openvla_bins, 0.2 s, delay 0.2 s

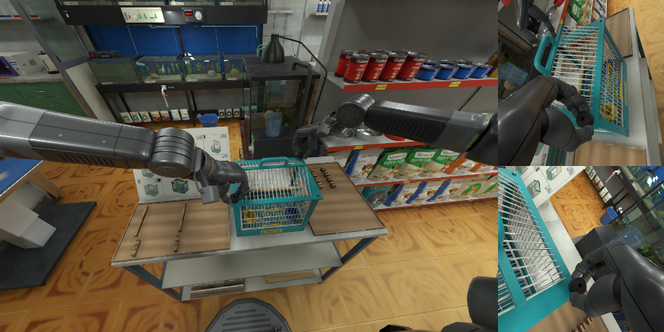R 191 -45 605, 0 73 68, -64 -52 56, 18, tips 14 30 124, 24 62 126, 6 64 125, -10 42 56, -22 42 51. L -43 87 465, -1 73 69, -81 40 -43, 18, tips 16 -31 124, 24 -64 125, 6 -64 125, -10 -43 56, -22 -42 51. Base. Head -5 43. Camera 628, 0 -73 -68

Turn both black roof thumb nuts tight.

127 128 128 129 173 171 8 128 128 128 128 128 128 128 128 128 128 128 128 128 128 128 127 128 128 127 167 165 9 128 129 128 128 128 128 128 128 128 128 128 128 128 128 128 128 128 128 128 128
